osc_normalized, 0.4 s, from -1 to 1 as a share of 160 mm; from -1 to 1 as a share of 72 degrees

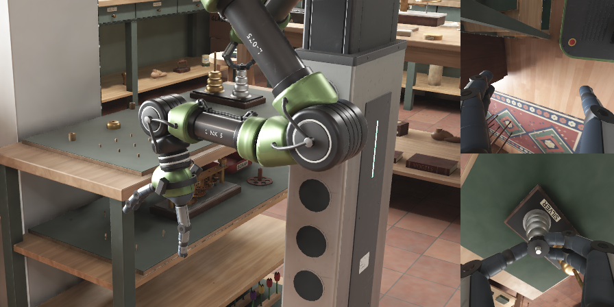R 551 -676 124, 1 1 -100, 66 75 2, 19, tips 0 -19 128, 12 17 130, -12 18 130. L 176 215 -8, 39 -2 -92, -92 5 -39, 126, tips 0 75 145, 12 -74 147, -12 -74 147. Base. Camera -635 1198 565, 52 -80 -31, -83 -55 3

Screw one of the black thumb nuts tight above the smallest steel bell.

[0.000, 0.002, 0.001, 0.000, 0.002, 0.334, 0.66, 0.000, -0.036, 0.011, 0.000, 0.032, 0.013, 0.000, 0.033, 0.014, 0.000, 0.000, 0.000, 0.000, 0.000, 0.000, -1.00, 0.000, 0.000, 0.000, 0.000, 0.000, 0.000, 0.000, 0.000, 0.000, 0.000, 0.000, 0.000]
